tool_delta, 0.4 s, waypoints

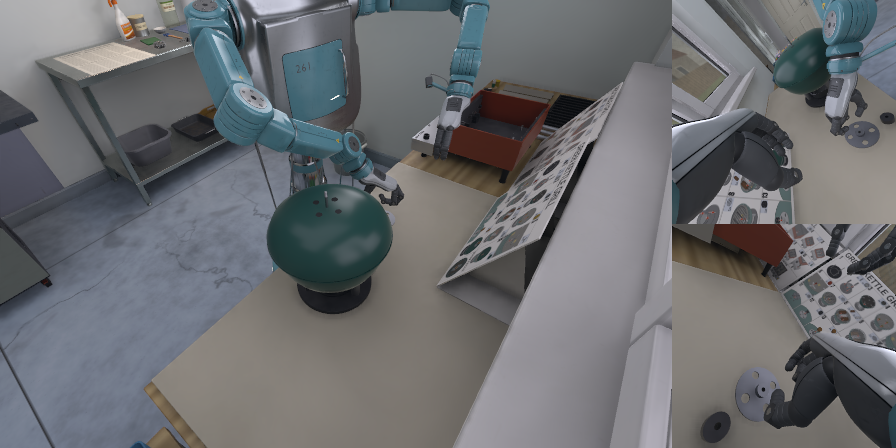R 103 646 757, 0 100 0, 99 0 -15, 20, tips 17 23 107, 17 71 108, 6 44 74. L 257 490 790, -4 99 -9, 33 10 94, 30, tips 15 -24 125, 24 -69 126, 6 -69 125. Base. Camera 1492, -4 68 73, 100 5 0

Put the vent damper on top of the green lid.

R500501559499500500501t500500500i500500500m500500500 L500500500500500500499t500500500i500500500m500499500 B500500500
